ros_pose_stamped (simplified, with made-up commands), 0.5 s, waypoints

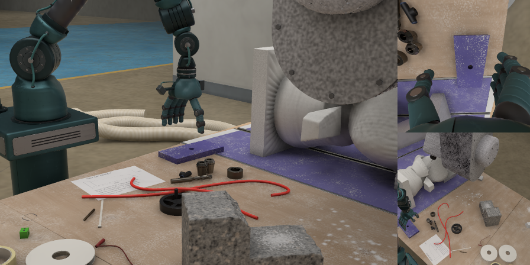R 369 -269 116, -1 0 -100, 4 100 0, 119, tips 0 -70 144, 35 68 147, 12 68 147, -12 68 147, -35 68 147. Camera -614 -1378 512, 66 70 -28, 73 -68 1
pose: {position: {x: 0.3689, y: -0.2694, z: 0.1162}, orientation: {x: -0.018, y: -1.000, z: -0.001, w: 0.003}}
gripper: {position: 0.1193}
thumb: {thumb_x: 0.0000, thumb_y: -0.0698, thumb_z: 0.1443}
index: {index_x: 0.0345, index_y: 0.0678, index_z: 0.1468}
middle: {middle_x: 0.0115, middle_y: 0.0678, middle_z: 0.1468}
ring: {ring_x: -0.0115, ring_y: 0.0678, ring_z: 0.1468}
little: {little_x: -0.0345, little_y: 0.0678, little_z: 0.1468}

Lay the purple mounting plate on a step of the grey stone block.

pose: {position: {x: 0.3856, y: -0.2521, z: 0.0894}, orientation: {x: -0.017, y: -1.000, z: -0.001, w: 0.000}}
gripper: {position: 0.1198}
thumb: {thumb_x: 0.0000, thumb_y: -0.0703, thumb_z: 0.1441}
index: {index_x: 0.0345, index_y: 0.0676, index_z: 0.1462}
middle: {middle_x: 0.0115, middle_y: 0.0676, middle_z: 0.1462}
ring: {ring_x: -0.0115, ring_y: 0.0676, ring_z: 0.1462}
little: {little_x: -0.0345, little_y: 0.0676, little_z: 0.1462}
